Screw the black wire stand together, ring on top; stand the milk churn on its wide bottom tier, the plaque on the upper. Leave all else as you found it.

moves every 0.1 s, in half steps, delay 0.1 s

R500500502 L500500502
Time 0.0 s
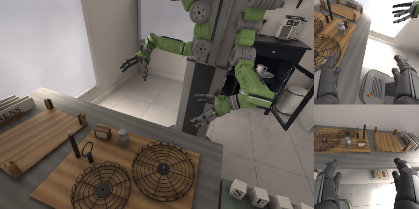C536 R473601462459554426410487542126t518426647i518574647m482574647r482426647e568563476 L552612394425556535525475593126t518574647i518426647m482426647r482574647e612564446

hold
Re500498500 Le500514502
hold
Re500498500 L500498500e500516502
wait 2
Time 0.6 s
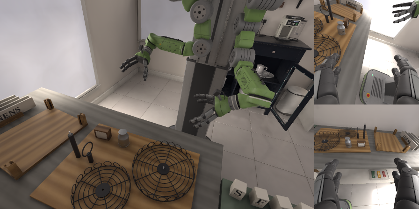C536 R473601462459554426410487541126t518426647i518574647m482574647r482426647e568563476 L552612394425556535525475593126t518574647i518426647m482426647r482574647e612567447

hold
hold
B504499505
B514495519
B526490537
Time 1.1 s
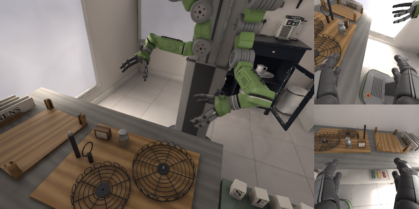C536 R472601459460553425409487540126t518426647i518574647m482574647r482426647e566563474 L553611392424555533523475594126t518574647i518426647m482426647r482574647e611567446

B534487548
B533488546
B525491534
R502498502
hold
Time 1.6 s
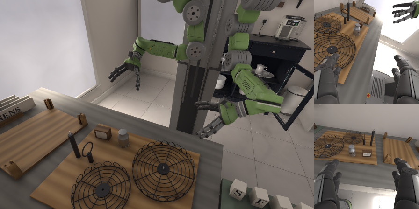C536 R463602433471555421404488527126t518426647i518574647m482574647r482426647e557563462 L552612377421556524510474596126t518574647i518426647m482426647r482574647e605567441

hold
hold
hold
hold
hold
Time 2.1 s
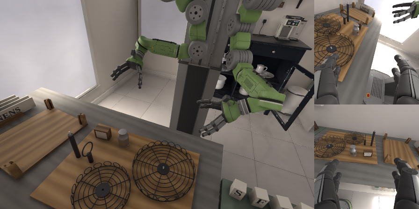C536 R466601436470553421405487527126t518426647i518574647m482574647r482426647e558563463 L555611380420555523511475596126t518574647i518426647m482426647r482574647e605567441

hold
hold
hold
R503500505 L503500505
R500510502e500512500 L500510502e500512500
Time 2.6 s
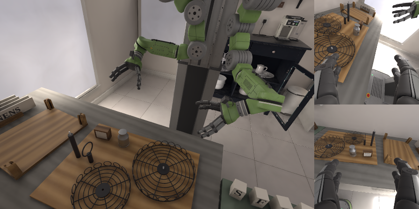C536 R466601436470554421405487527126t518426647i518574647m482574647r482426647e558563463 L555612380420556523511475596126t518574647i518426647m482426647r482574647e605567441

R498528500e500528500 L498528498e500528500
R498544498e500540500 L498542498e500540500
R498550498e500544500 L498548500e500544500
R500548500e500544500 L500548502e500546500
R500538502e500544500 L500540502e500544500
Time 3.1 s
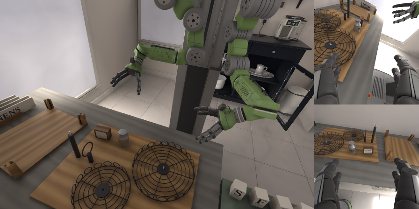C536 R465612435470554421405487527126t518426647i518574647m482574647r482426647e558573463 L554623380420556524511475596126t518574647i518426647m482426647r482574647e605577441

R501524504e500534500 L500524502e500532502
R500508502
hold
hold
hold
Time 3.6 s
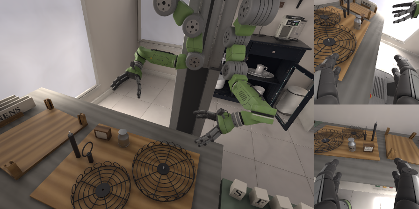C536 R466615435470554421405487527126t518426647i518574647m482574647r482426647e558577463 L554626380420556523511475596126t518574647i518426647m482426647r482574647e605581441

hold
R493502495504492507500t500505500i500495500m500495500r500505500 L501500496496502501500t500495500i500505500m500505500r500495500
R483506489508484517500t500510500i500490500m500490500r500510500e485526528 L500502490494504499500t500489500i500511500m500511500r500489500e499500496
R470512482512472528500t500511500i500489500m500489500r500511500e490520519 L500504480488508501500t500488500i500512500m500512500r500488500e500506480
R460514476517460539500t500510500i500489500m500489500r500511500 L499506474484512499500t500490500i500511500m500511500r500489500
R455516469520452545500t500507500i500489500m500489500r500511500 L497506468480514500500t500493500i500511500m500511500r500489500
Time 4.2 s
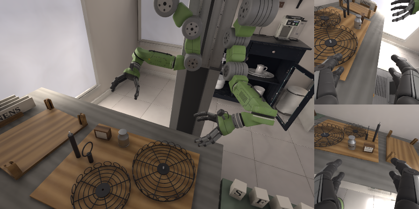C536 R461617432474554420405471511110t518437647i518563647m482563647r482437647e552581471 L555626376421557523515481597109t518562647i518438647m482438647r482562647e605582437

R454516465521450549500t500506500i500489500m500489500r500511500 L497508468477514499500t500495500i500511500m500511500r500489500
R457512462519450551500t500505500i500489500m500489500r500511500 L497508468477514497500t500495500i500511500m500511500r500489500
R459510462519448551500t500506500i500489500m500489500r500511500 L496506472475514497500t500494500i500511500m500511500r500489500
R462506463519448553500t500507500i500489500m500489500r500511500 L495506477475512497500t500493500i500511500m500511500r500489500
R465502462519448553500t500508500i500489500m500489500r500511500 L495504478475512497500t500492500i500511500m500511500r500489500
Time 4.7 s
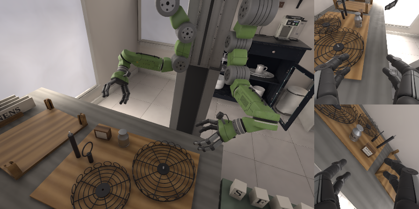C536 R450621422486560421435435462084t518447647i518547647m482547647r482453647e534590478 L554629368425563521528501596083t518553647i518454647m482454647r482546647e605584431

R469500460519446553500t500509500i500490500m500490500r500510500e437524503 L494504483474512495500t500491500i500512500m500512500r500488500e499500496
R472496457519446551500t500509500i500495500m500495500r500505500e463514500 L495504487474512493500t500491500i500512500m500512500r500488500e498506500
R474494454521446551500t500509500i500496500m500496500r500504500 L494502489474512493500t500491500i500511500m500511500r500489500
R476490452523444550500t500505500 L492500491474512493500t500490500i500505500m500505500r500495500
R477488450523442550500t500505499i500489498m500489498r500511498 L492502493476512491500t500488500i500504500m500504500r500496500
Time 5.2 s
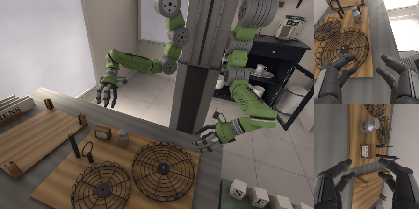C536 R442621410493569428498428431060t518460647i518536647m482536647r482464647e517592477 L552630363430571514539522589053t518539647i518470647m482470647r482530647e604586431

R481486449523442548500t500502500i500499500m500499500r500501500 L493500495476512491500t500499499i500503499m500503499r500497499
R483484448524440546500t500505499i500496499m500496499r500505499 L495500497474512491500t500494498i500513497m500513497r500487497
R484482446524438546500t500502500i500505500m500505500r500496500 L495500497474512491500t500497500i500501500m500501500r500499500
R484482446524436544500i500503500m500503500 L495500497476512491500
R486482444525436540500 L493500497478514490500t500499501i500496501m500496501r500504501
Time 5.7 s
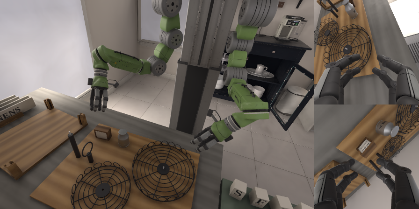C536 R437618396496581442565458436051t518465646i518532646m482532646r482468646e500591468 L550631361438578503551538577036t518529646i518477646m482477646r482523646e604587435

R486480444526436537500 L493498495477514488500t500498500i500498500m500498500r500503500
R488480441526432535500 L493498495477514488500t500498500i500499500m500499500r500501500
R488480441525430531500 L491498496477512487500
R490480441524430528500 L491498496479512486500
R490480441524430526500 L489498496481514486500
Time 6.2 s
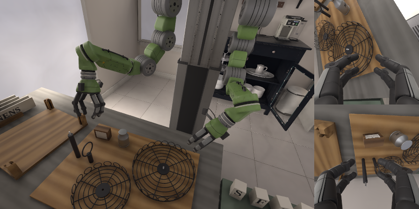C536 R433613380499592462599495485053t518465646i518534646m482534646r482466646e486583450 L548631359447585493565545561037t518527647i518474646m482474646r482527646e604588437

R490480441525428523500 L487498495481514486500
R490478441525426519500 L487496495480514484500
R491478440524424517500 L487496495482514483500
R491480440525424513500 L487502497485512485500
R492482442524426509500 L491506498487508488500
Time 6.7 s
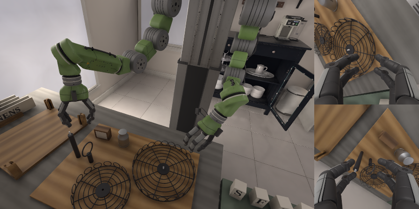C536 R430609364500599484585508553053t518465646i518534646m482534646r482466646e475568429 L544631357459590485579544544037t518527647i518474646m482474646r482527646e603588436

R494488450520436506500 L496510501492504493500
R496496460515450505500 L498514502498502498500
R497506478509468502500 L500512502
R500510492502486502500 L502508502
R502508500500496502500
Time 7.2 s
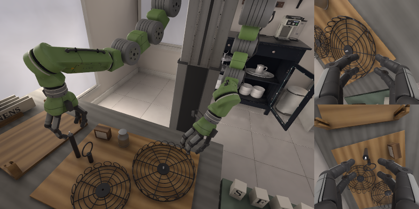C536 R428609354501600501551499586053t518465646i518534646m482534646r482466646e472555417 L543634357462591482582542539037t518527647i518474646m482474646r482527646e603589436

hold
hold
hold
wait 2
R503496503
hold
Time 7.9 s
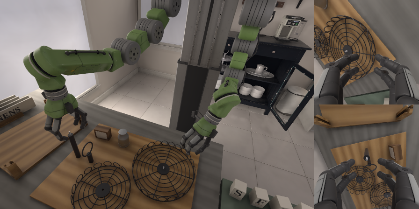C536 R428609354500600500551500586053t518465646i518534646m482534646r482466646e472555417 L543634357462591482582542539037t518527647i518474646m482474646r482527646e603589436

hold
hold
R502508502t500503500i500497500m500497500r500502500 L502508502t500497500i500503500m500503500r500497500
R502522502498500500500t500505500i500495500m500495500r500504500 L502516502t500495500i500505500m500505500r500495500
R504538501t500505500 L502528502t500495500
R502548502t500505500i500495500m500495500r500504500 L502534500t500495500i500505500m500505500r500495500
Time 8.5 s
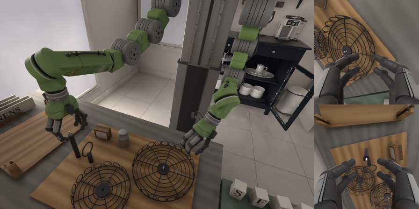C536 R428613354500600500551500586047t518468647i518531646m482531646r482468646e472557417 L543637357462591482582542539031t518524647i518477646m482477646r482524646e603589436

R502550502t500505500i500495500m500495500r500504500 L502536502t500495500i500505500m500505500r500495500
R502544502t500505500i500495500m500495500r500504500 L500530502t500495500i500505500m500505500r500495500
R503528503t500505500i500495500m500495500r500504500 L500522502t500495500i500505500m500505500r500495500
R503514503t500505500i500495500m500495500r500504500 L500512500t500495500i500505500m500505500r500495500
R502504502t500505500i500495500m500495500r500504500 L502506502t500495500i500505500m500505500r500495500
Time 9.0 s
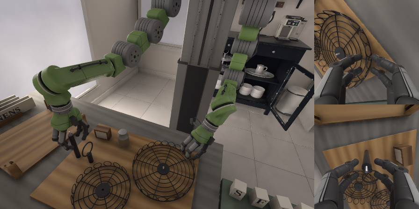C536 R428624354500600500551500586033t518476647i518525646m482525646r482473646e472559418 L543645357462591482582542539016t518516647i518484646m482484646r482517647e604591437

Rt500505500i500495500m500495500r500504500 Lt500495500i500505500m500505500r500495500
Rt500505500i500495500m500495500r500504500 Lt500495500i500505500m500505500r500495500
Rt500505500i500495500m500495500r500504500 Lt500499500i500505500m500505500r500495500
Rt500505500i500495500m500495500r500504500 Lt500501500i500505500m500505500r500495500
Rt500505500i500495500m500495500r500504500 Li500505500m500505500r500495500
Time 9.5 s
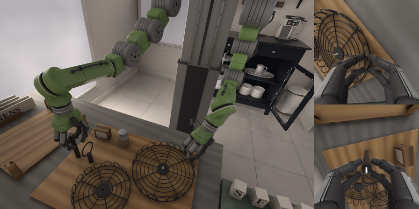C536 R428624354500600500551500586018t518484647i518517647m482517646r482479646e472559418 L543645357462591482582542539004t518511647i518490647m482490647r482510647e604591437

Rt500499500i500500499m500495500r500504500 Lt500498499i500501499m500501499r500498499
Rt500499500i500500499m500495500r500504501 Lt500492497i500509495m500510495r500489495
Rm500495500r500504500 Lt500486494i500518490m500518490r500480490
Rm500495500r500504500 Lt500483492i500524487m500524487r500475486
Ri500501501m500495500r500505500 Lt500485493
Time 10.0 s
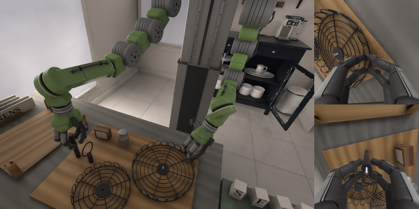C536 R428624354500600500551500586018t518484647i518517646m482510647r482485647e472559418 L543646357462591482582542539000t518508645i518493646m482492646r482508646e604591437

Rm500495500r500505500 Li500524487m500524487
Rm500496500r500505500 Lt500488493m500524486r500478488
Rr500505500 Lt500493497i500517491m500517491r500485493
Rr500505500
Rr500505500
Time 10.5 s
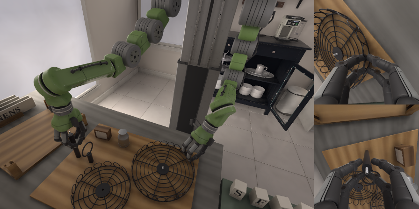C536 R428624354500600500551500586019t518484647i518519647m482505647r482491647e472559418 L543646357462591482582542539000t519507645i518493646m482493646r482507646e604591437

Rt500506498i500491497m500492497r500507497
Rt500503499i500496499m500498499r500504499
Rt500501500i500498500r500503499
Rt500507498i500490497m500489495r500512495
Rt500513494i500480491m500479489r500521489
Rt500517492i500475488m500474485r500526485
hold
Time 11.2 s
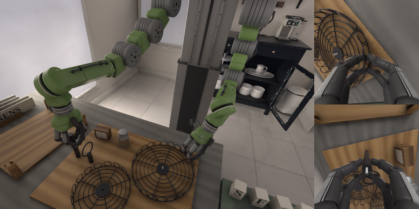C536 R428624354500600500551500586013t518486646i518515646m482504647r482494647e472559418 L543646357462591482582542539000t519507645i518493646m482493646r482507646e604591437

Rt500517492m500475485
R502492502
R503484503500498500500
R508468507500496502500
R514452509502494502500
R532434518505486503500
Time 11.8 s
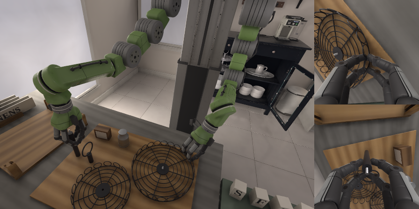C536 R429620354499600500549500587013t518487646i518515646m482504647r482494647e474560418 L543646357462591482582542539000t519507645i518493646m482493646r482507646e604591437

R550422524507476505500e528522506 Le500498498
R567422529509468504500e536520505
R579426524511464502500e541500501 Le500504500
R592436517509460502500
R600454509508456500500
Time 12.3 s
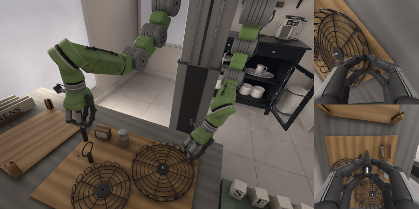C536 R444601360495600505525497597013t518487646i518515646m482504647r482494647e484563421 L543646357462591482582542539000t519507645i518493646m482493646r482507646e604591437

R608472500507456496500 Lr500486494
R613486492505456493500
R614504486503456493500e551488508 Le500502498
R613516482501458494500e548494506 Le500504498
R612524478499458494500e545504501
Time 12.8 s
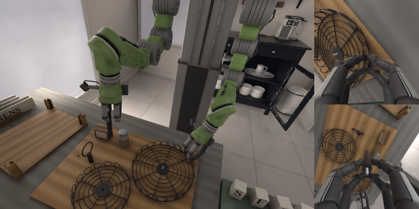C536 R473597358495600506485493599013t518487646i518515646m482504647r482494647e499558425 L544646357462591482582542539000t519507645i518493646m482493646r482508646e604591436

R610528479498458492500e543514499
R606534480496460493500e540524496 Le500496500
R604536478497462495500
R602540478497462495500
R598542479494464493500
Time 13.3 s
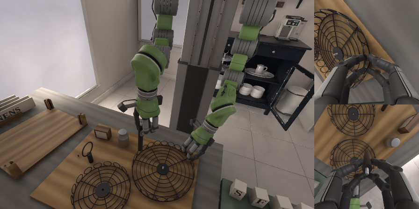C536 R501606351498600503450496586013t518487646i518515646m482504647r482494647e510564424 L544646357462591482582542539000t519507645i518493646m482493646r482508646e604591437

R582542481495470495500
R561538487495478497500
R535528493497488497500
R514518499498494498500 Lt499492496m501518490r501486493
hold
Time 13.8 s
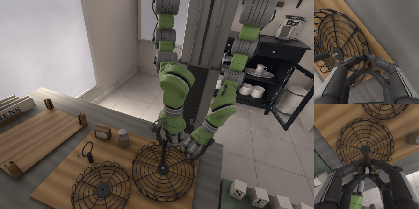C536 R518616347501600501433500574013t518487646i518515646m482504647r482494647e515569423 L544646357462591482582542539000t519507645i518493646m482493646r482508646e604591437

hold
R498498502
hold
hold
R500500500
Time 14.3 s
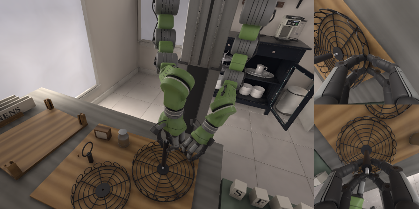C536 R518617347501600500432501573013t518487646i518515646m482504647r482494647e515569423 L544646357462591482582542539000t518507645i518493646m482493646r482508646e604591437

R500504500
R500508500502500500500
R500508500
R500510500
R500510502
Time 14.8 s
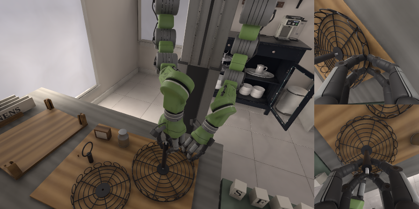C536 R518620346501600501432500573013t518487646i518515646m482504647r482494647e515569422 L544646357462591482582542539000t518507645i518493646m482493646r482508646e604591437

R500508502 Lt500492497i501518491m501518490r501486494
R500508502
R500508502
R501506504
hold
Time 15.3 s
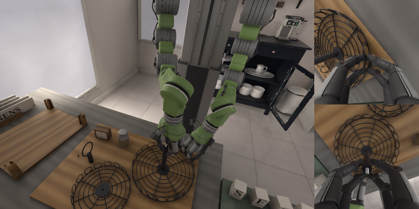C536 R518622346501600501432500573013t518487646i518515646m482504647r482494647e515570422 L544646357462591482582542540000t518508646i518493646m482493646r482508646e604591437

hold
R498500502500508500500
R501500496500548500500 Lt500491496i501519490m501519490r501484493
R504500489500590500500e501492487 Lt500490495m501519489
R505500485500612500500 Li501519489m501520488
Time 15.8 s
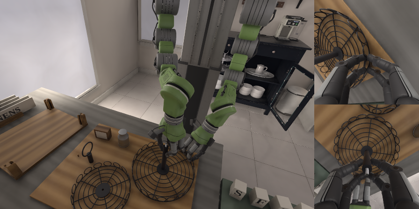C536 R519622345501600500460500592013t518487646i518515646m482504647r482494647e516569421 L544646357462591482582542539000t518508645i518493646m482493646r482508646e603591436

R501500484500616500500 Li501520488r501483492
R497500484498614500500 Lm501521488
R493500485498614500500 Li501521488r501482492
R489500488500616500500 Lt500489495r501482491
R486500491500616500500 Li501523487m501523487r501480491
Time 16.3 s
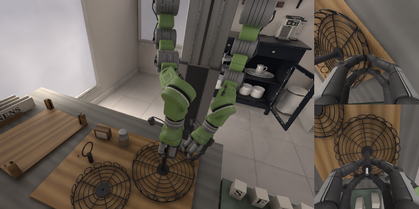C536 R518622340500600499561500579013t518487646i518516646m482504647r482494647e515564418 L544646357462591482582542540000t518507645i518493646m482493646r482508646e603592436

R482500494498616500500 Lt500487494i501524485m501524485r501479489
R481500496498616500500 L500498502498502500500
R480500500498616500500t500515493i500475488
R480500502498614500500 Lt499488494i501524486r501480490
R481500506500616500500e492494502 L501496504
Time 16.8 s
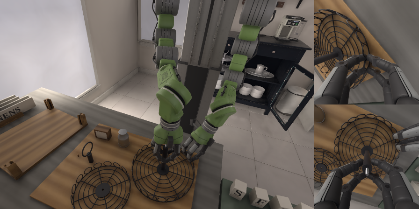C536 R514622339499600499599501484013t518487646i518516646m482504647r482494647e514560417 L543646357462591482582542539000t519507645i518493646m482493646r482507646e603592436

R482500512500616500500
R485500515500614500500
R487502517498616500500
R490500519498616500500 Li501525485m501525485
R492500520500616500500
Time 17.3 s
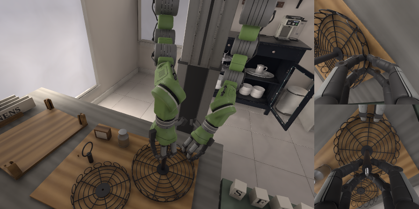C536 R511622342499600499533500406013t518487646i518516646m482504647r482494647e513558420 L543646357462591482582542539000t518507645i518493646m482493646r482507646e604592437

R498500521500616500500
R502502520500616500500
R506502519500616500500
R508500519500616500500e504494509
R512500516500614500500e504504507
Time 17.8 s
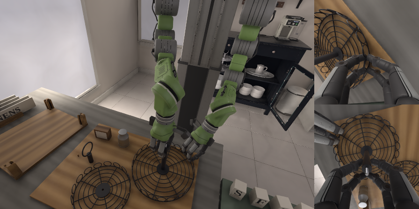C536 R512622347499600501433500425013t518486646i518515646m482504647r482494647e513555424 L544646357462591482582542539000t518507645i518493646m482493646r482507646e604592437

R515500511500616500500e505504505
R516500509500616500500e506504501
R517500505500616500500e506500499
R518500500500616500500e507496494
R516500497500608500500e506498491
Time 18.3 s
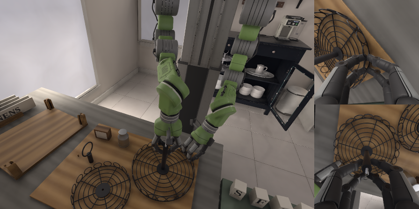C536 R516622348500600501403500522013t518486646i518515646m482504647r482494647e514555425 L544646357462591482582542539000t518507645i518493646m482493646r482507646e604591437

R510500498500568500500e503502493
R504500501500526500500
hold
hold
R499500504t500512495i500482493m500481490r500519490
R497500505500490500500t500504498i500493498m500493497r500507497
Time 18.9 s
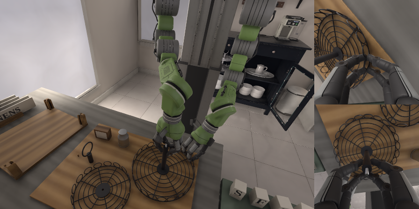C536 R517622347501600501414500551013t518486646i518515646m482504647r482494647e515555424 L544646357462591482582542539000t518507645i518493646m482493646r482508646e604592437

R491500506498452500500t500499500i500501500m500501500r500499500
R485500507498410500500t500499500i500501500m500501500r500499500 Lt500489495i500525484
R481500506500388500500t500499500i500502500m500502500r500499500
R482500502500384500500t500498500i500502500r500498500
R483498497500384500500t500495500i500505500m500506500r500493500
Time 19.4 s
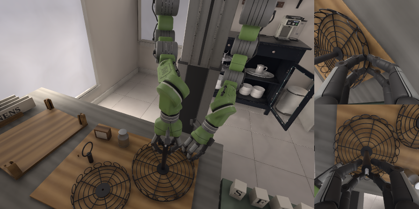C536 R514623348500600500401500487018t518484646i518517646m482507647r482492647e514559425 L544646357462591482582542539000t518507645i518493646m482493646r482507646e604592437

R485498495500384500500t500492500i500506500m500513499r500487499e494518489 Le500498500
R488498490500384500500t500494500i500504500m500513499e495518485 Le500496500
R489498488500384500500t500499500i500501500
R493496485500384498500t500502500i500498500r500497500
R495498487500384498500i500498500
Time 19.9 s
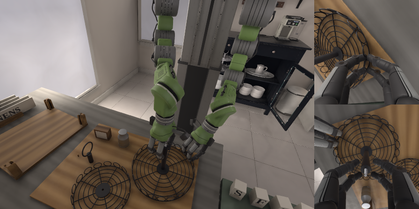C536 R511623345500600501464501407029t518477646i518522646m482520646r482479646e512562422 L544646357462591482582542539000t518507645i518493646m482493646r482508646e604591437

R499498486498384500500
R503498485498384500500
R507498486500384500500
R512498489500384500500
R514498491500384500500
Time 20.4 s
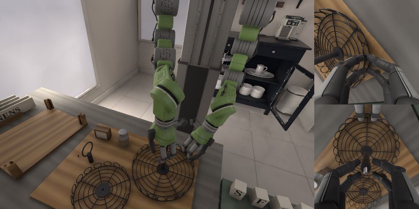C536 R511623341500600501565501424026t518479646i518521646m482521646r482479646e513563417 L544646357462591482582542539000t518507645i518493646m482493646r482508646e604591437

R515498495500382498500
R518498498500382498500
R519498502498384500500
R518498506498384500500
R514500509500384500500
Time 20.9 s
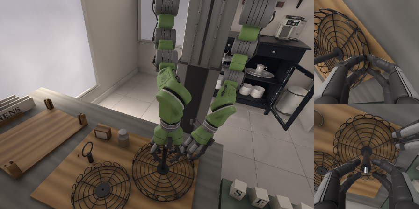C536 R516622339500600500598500521026t518479646i518521646m482521646r482479646e515565417 L544646357462591482582542539000t518507645i518493646m482493646r482508646e604591437

R513500512500384500500e505520503 Le500498500
R513498514500384500500
R510498518500384500500
R506498519500386498500
R500498520500384498500
